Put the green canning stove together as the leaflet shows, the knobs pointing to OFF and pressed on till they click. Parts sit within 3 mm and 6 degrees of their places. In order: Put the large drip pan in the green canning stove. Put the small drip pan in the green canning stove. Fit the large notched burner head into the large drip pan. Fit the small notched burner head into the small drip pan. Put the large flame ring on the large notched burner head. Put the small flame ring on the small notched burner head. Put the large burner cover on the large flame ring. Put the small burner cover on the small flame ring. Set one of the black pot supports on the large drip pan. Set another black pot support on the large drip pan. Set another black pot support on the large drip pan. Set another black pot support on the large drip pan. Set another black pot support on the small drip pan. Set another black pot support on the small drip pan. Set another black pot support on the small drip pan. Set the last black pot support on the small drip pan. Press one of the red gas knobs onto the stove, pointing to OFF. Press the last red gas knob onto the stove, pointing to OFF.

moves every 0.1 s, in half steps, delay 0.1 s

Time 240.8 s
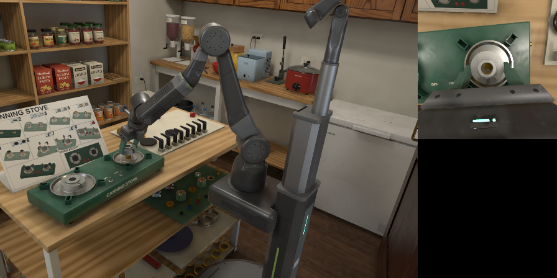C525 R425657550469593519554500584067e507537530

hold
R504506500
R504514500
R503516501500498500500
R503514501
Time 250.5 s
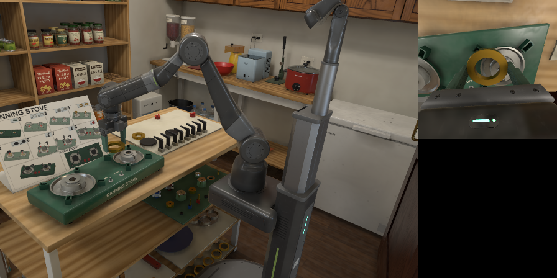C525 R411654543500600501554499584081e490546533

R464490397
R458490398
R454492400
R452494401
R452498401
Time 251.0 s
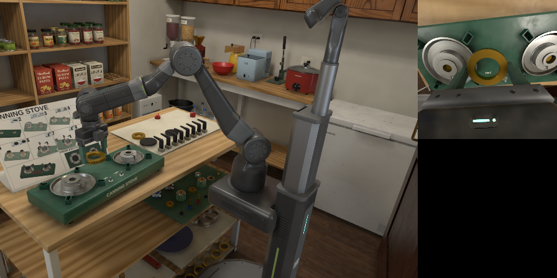C525 R399652515500600501554499584081e484552520

R454504404
R459512415
R473518442
R487520471
R498510492
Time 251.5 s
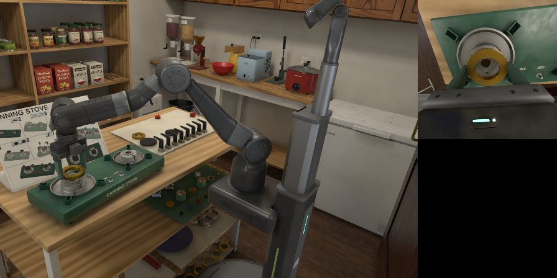C525 R389656493500600501554499584081e475564508

R502500499
hold
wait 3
R504496503
hold
hold
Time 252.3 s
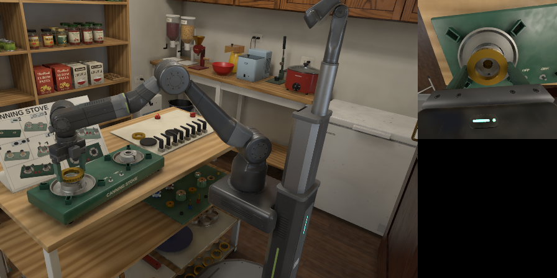C525 R388657493500600500554500584081e474565507

hold
R504504500500498500500
R504510500
R503512501
R503510501
R503510501
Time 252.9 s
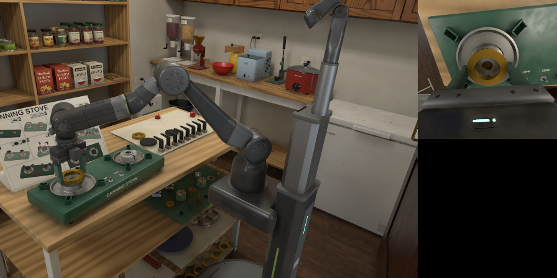C525 R389659493500600500553500585081e474566507

R503508501
hold
hold
hold
R503498501500500500512
hold
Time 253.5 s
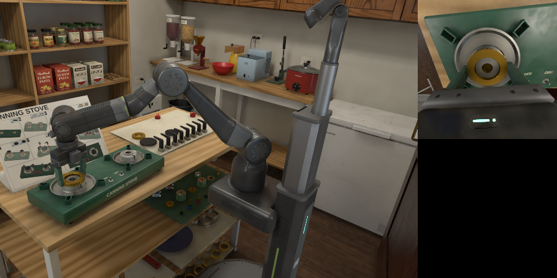C525 R388661493500600500553500585081e473567507

hold
hold
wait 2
R504484500
R504470503
R508458521
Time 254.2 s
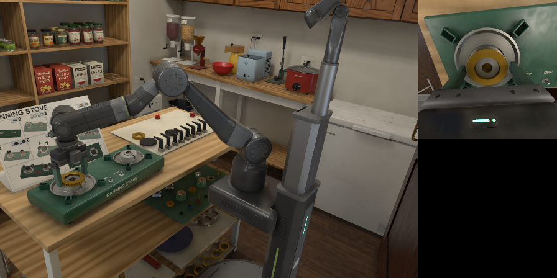C525 R389661493500600500553500585093e473566507

R511458544
R517470574
R523486594
R524498605
R524504605500500500491
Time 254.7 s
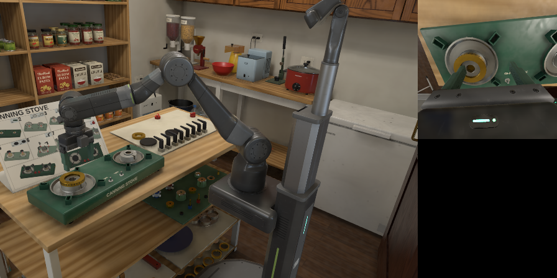C525 R392652508500600500553500585093e478559515

R525510604
R525510604
R524510605
R524510605
R525508604
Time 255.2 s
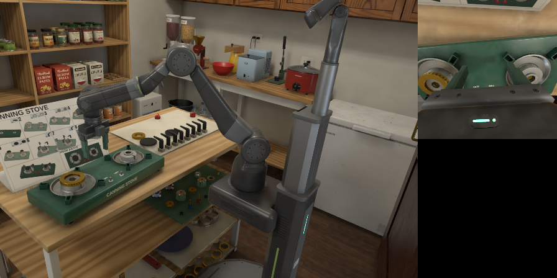C525 R398655537500600500553500585084e480555528

R525508604
R525510604
R525510604
R525510604
R524510605
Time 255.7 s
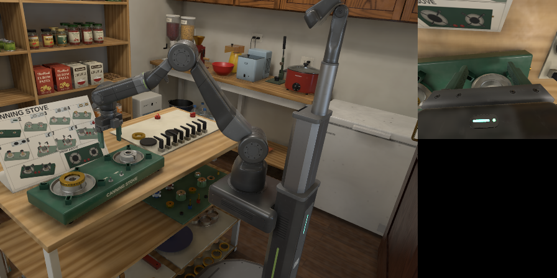C525 R404658565500600500553500585084e481554542

R524510605
R524510605
R525510604
R525510604
R524510602
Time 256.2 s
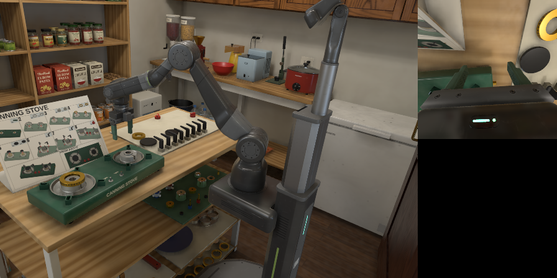C525 R410662594500600500553500585084e481557556

R524512602
R524514605
R523516603
R523524594
R521528581
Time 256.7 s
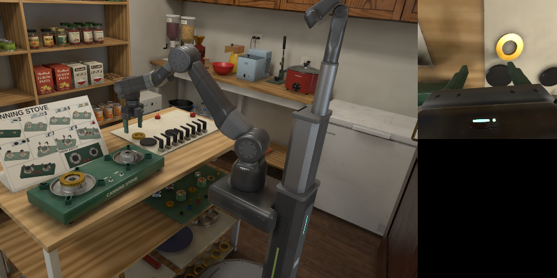C525 R416666622500600500553500585084e480563572

R514528555
R507524528
R504514507
hold
R502498499
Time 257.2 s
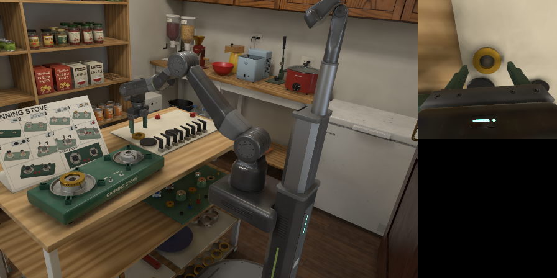C525 R419673635500600500553500585084e478570580

hold
hold
hold
R501498497
hold
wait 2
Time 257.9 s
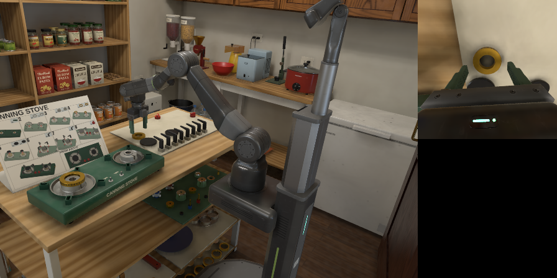C525 R418673635500600500553500585084e478570580

R502508499
R502518499501502502500
R500526500
R502530499
R501528497
R501522497
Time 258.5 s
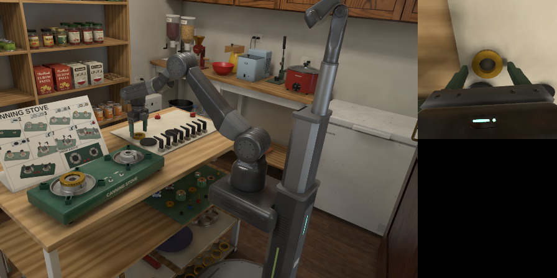C525 R418678635500600500554500584084e477572580

R502510499
hold
hold
R502498499500500500460
R502498499500500500460
R502500499500500500460
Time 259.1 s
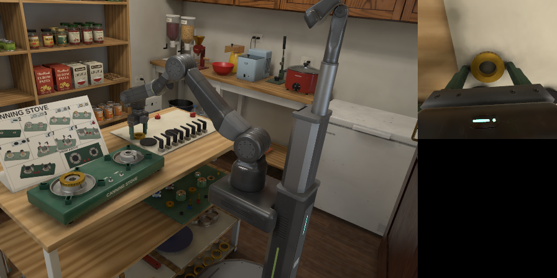C525 R418681635500600500554500584084e476573581

R502500499500500500460
R502500499500500500490
R502500499500500500490
R502500499500500500490
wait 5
R502486499
R502470495
R502444477
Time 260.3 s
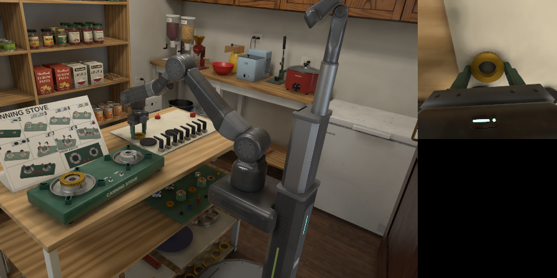C525 R418681635500600500554500584069e476573581

R506428454
R508432431
R510446412
R509458402
R509466397
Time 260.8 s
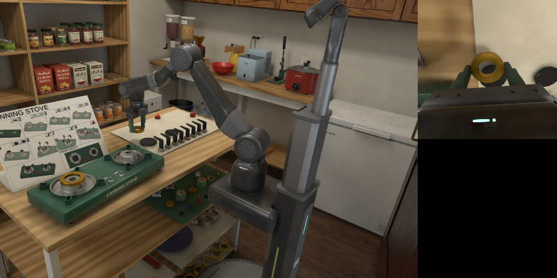C525 R420664618500600501554500584069e484557567

R509474397
R509476397
R510478396
R512478395
R510478396
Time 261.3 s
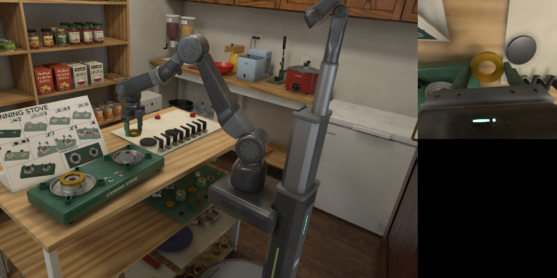C525 R421659593500600501554500584069e489549554

R509478397
R510480396
R511484398
R511490402
R510500412
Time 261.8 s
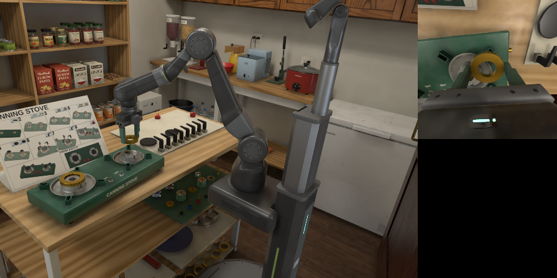C525 R424654564500600501554500584069e497542540

R508510440
R504516469
R504510489
hold
hold
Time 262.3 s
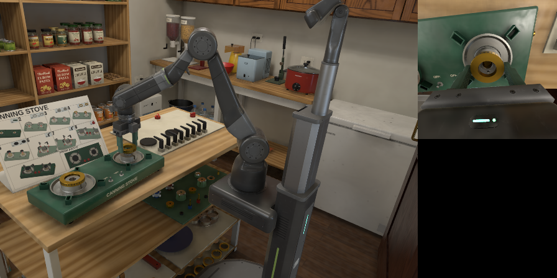C525 R425656550500600500554500584069e497542534

hold
hold
hold
R504498503
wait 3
R503504501
R504512500501498502500
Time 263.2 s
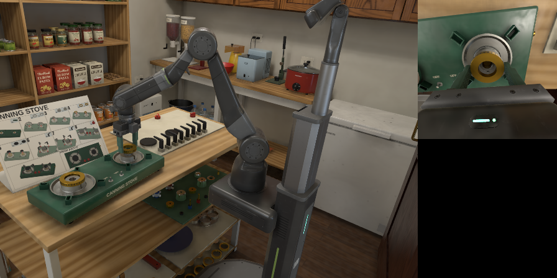C525 R425657550500600500554500584069e497542534

R504514500
R503510501
R503510501498500501500
R503508501
R503504501
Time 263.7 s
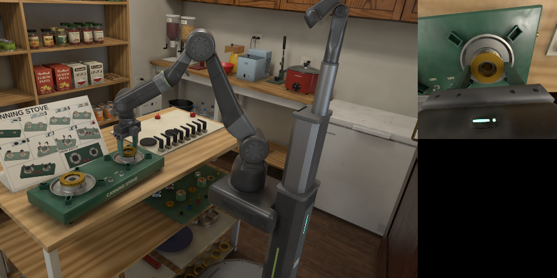C525 R425661550499600500553500585069e495543534

hold
hold
R503500501500500500510
hold
hold
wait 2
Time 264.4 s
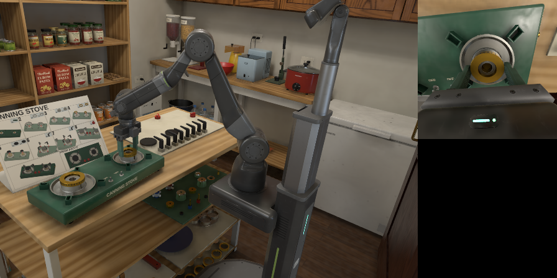C525 R425661550499600500553500585079e495543535

hold
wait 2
R503484501
R504470503
R506460517
R508460538
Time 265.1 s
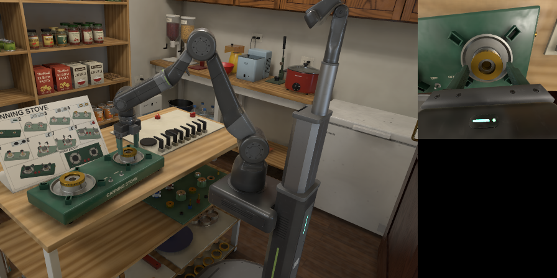C525 R425658551499600500553500585079e497542535

R513474570
R515492593
R516504602
R516510602500500500523
R516512602502500499500
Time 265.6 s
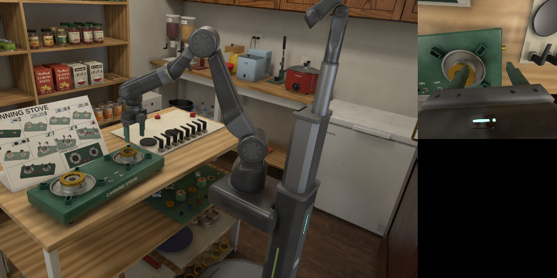C525 R428654575499600499553501585079e498542546

R517516601
R517518601
R516520599
R515524597
R515534593
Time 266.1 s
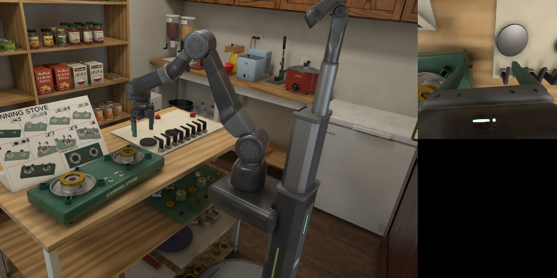C525 R432659600500600500553500585102e495546557

R514544580
R510552564
R508544538
R504532516
R503514501
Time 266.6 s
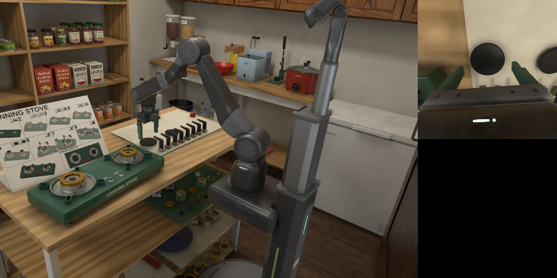C525 R434671617500600500553500585102e489554569

R502504499
hold
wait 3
R501498497
hold
hold
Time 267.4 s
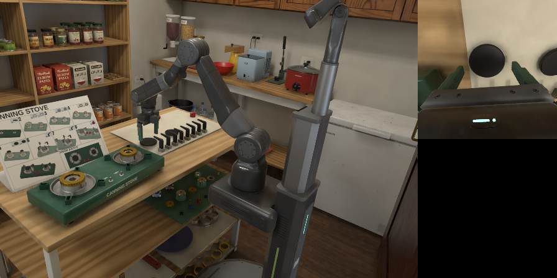C525 R434673617500600500553500585102e488555570

hold
R502506499
R502516499
R502526499499502498500
R502530499
R500528500
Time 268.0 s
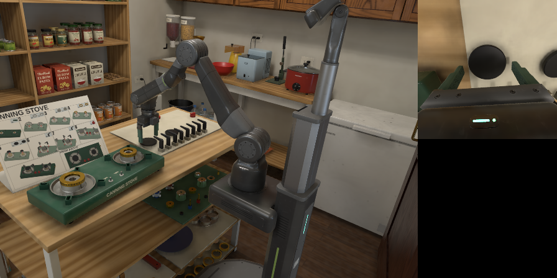C525 R434676617500600500554500584102e487557571

R502520499
R502510499
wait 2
R502498499500500500460
R502498499500500500460
R502498499501500502460
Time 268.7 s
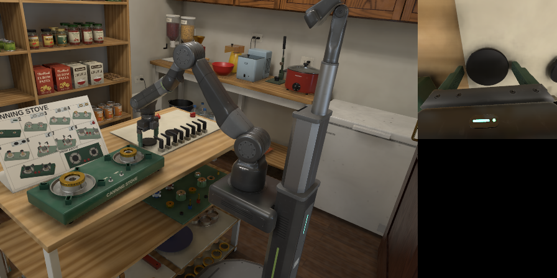C525 R434681617501600500554500584102e484559572

hold
R502498499500500500500
hold
R502500499500500500460
R502500499500500500490
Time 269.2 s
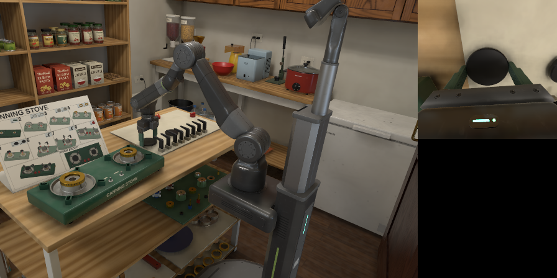C525 R434681617500600500554500584086e484559572

R502500499500500500490
R502500499500500500490
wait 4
R502486499
R502468499
R501438497
R500414491
R491406473
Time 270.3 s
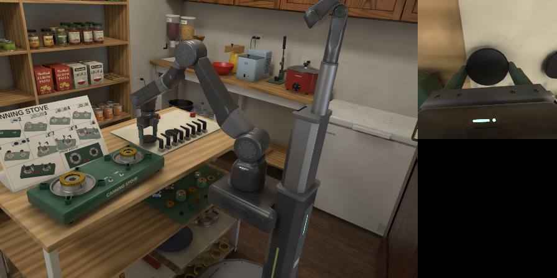C525 R434672617500600500554500584086e489554568

R483418448
R473444424
R468468409
R466482401
R466484401
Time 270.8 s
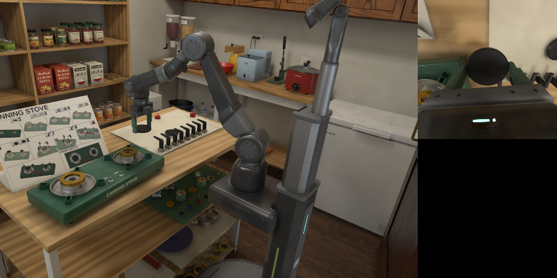C525 R428657601501600500554499584086e493548558

R466484401
R466484401
R466484401
R467484403
R467484403
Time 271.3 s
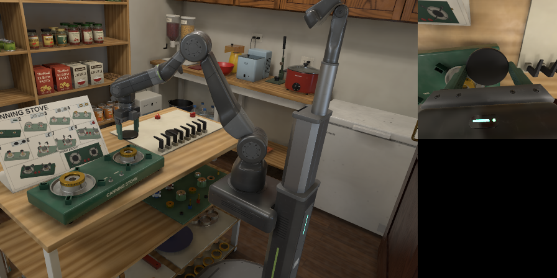C525 R418653574501600500554499584086e492546545

R467486403
R467486403
R467484403
R467484403
R467484403
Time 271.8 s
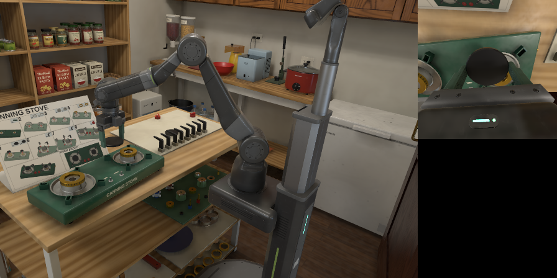C525 R408650547501600500554499584086e489548533

R467484403
R468484402
R467486400
R466486401
R467492403
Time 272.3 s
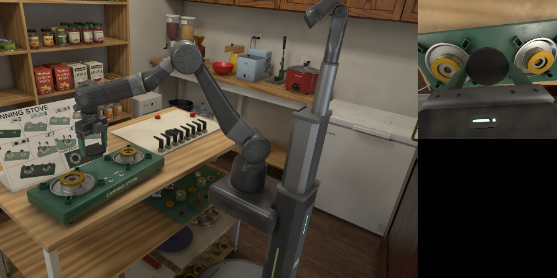C525 R398647520501600500554499584086e484552521

R468502404
R469518412
R477530427
R486532455
R495526482
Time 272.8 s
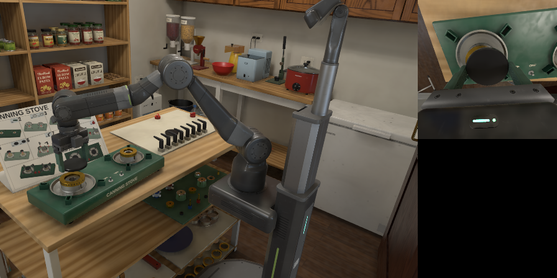C525 R389650495501600500554499584086e476563509

R502514499
hold
R503496501
hold
R503498501
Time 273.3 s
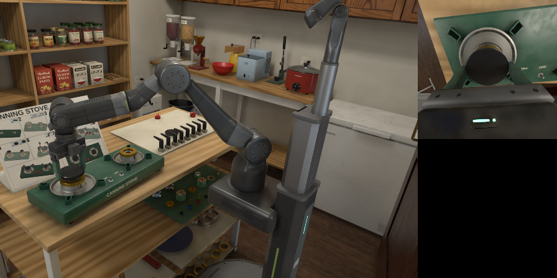C525 R388655493501600500554500584086e475565507

R503504501501498502500
R503510501
R504510500
R504508500
R503508501
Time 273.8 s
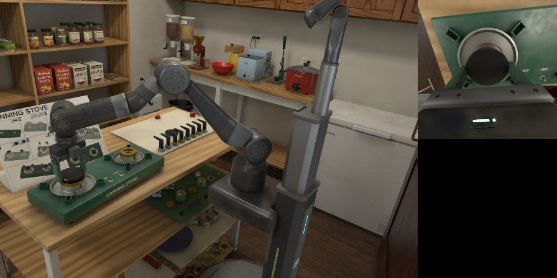C525 R388657493500600500553500585086e474565507

R503508501
R503504501
hold
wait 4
R505496502
hold
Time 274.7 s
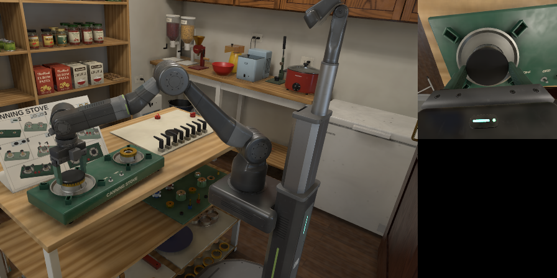C525 R388659493500600500553500585086e474566507

hold
hold
R502498499500500500511
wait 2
R503498501
hold
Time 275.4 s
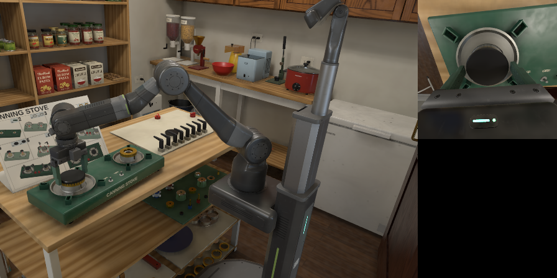C525 R388659493500600500553500585097e474566507

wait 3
R503484501
R504468504
R513456521
R522454545
R534466572
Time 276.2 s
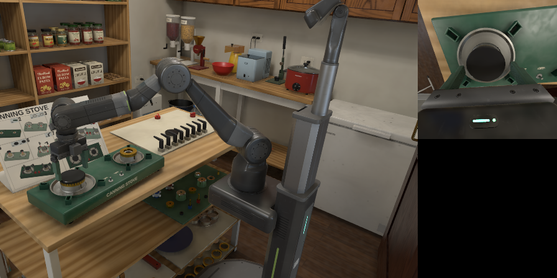C525 R389654495500600500553500585097e476563508

R544484592500500500491
R549496601
R549502601
R548504599
R549506601
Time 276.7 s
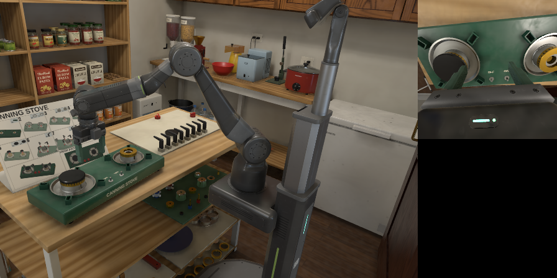C525 R400650519500600500553500585088e484552520

R549506601
R549506601
R549506601
R549508601
R549506601
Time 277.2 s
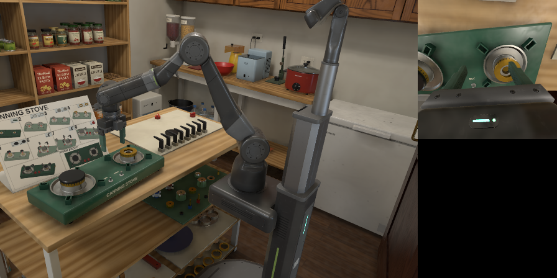C525 R413652547500600500553500585088e491546533

R549506601
R549506601
R549508601
R549508601
R549506601
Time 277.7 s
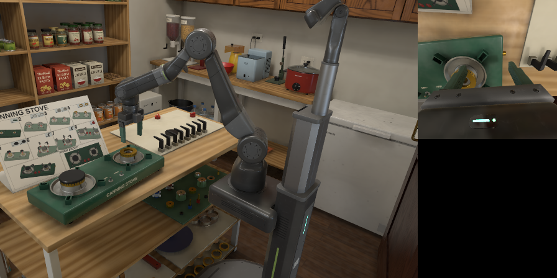C525 R425655574500600500553500585088e496543545

R548506599
R548508599
R549508601
R549506601
R548506599
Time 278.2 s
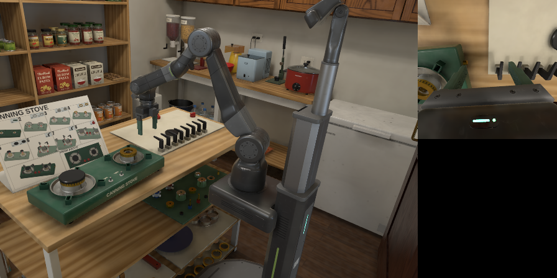C525 R438657602500600500553500585088e499544558

R548508599
R548508599
R548510599
R546516600
R546524596
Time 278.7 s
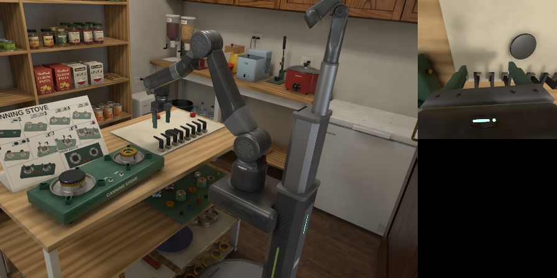C525 R451660630500600500553500585088e501548573

R541536587
R535546570
R522546543
R509534518
R504518503
